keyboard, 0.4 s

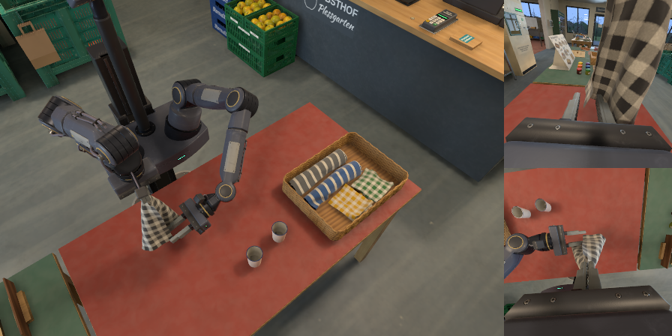R -301 777 474, 0 100 1, -81 0 -59, 2. L -272 993 466, -78 24 -57, -59 0 81, 30. Base. Camera 1216, -1 80 59, 100 1 0

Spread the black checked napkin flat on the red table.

L> a2 s1
